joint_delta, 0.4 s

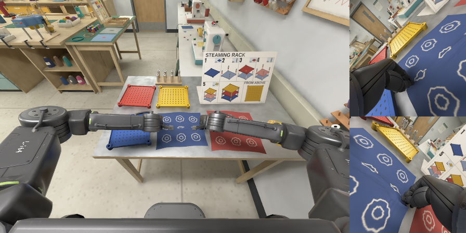R joints 64 46 -90 112 29 -68 79, 510 -145 12, 0 0 -100, 100 1 0, 0, tips 11 42 103, 18 39 104, 4 40 105, -10 38 103, -23 40 92. L joints 75 34 -104 108 31 -70 92, 509 78 12, 0 0 -100, -100 0 0, 0, tips 11 -41 102, 17 -37 104, 3 -40 105, -11 -39 103, -23 -40 91. Torso joints 698. Base. Head 0 50. Camera 130 0 563, 64 0 -77, 0 -100 0

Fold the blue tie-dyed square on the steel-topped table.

R510502506505526489490500t506531479i497482490m500490495r500500500l500501500 L510504506507522496487500t507471481i498518490m501510494r500500500 B500500500
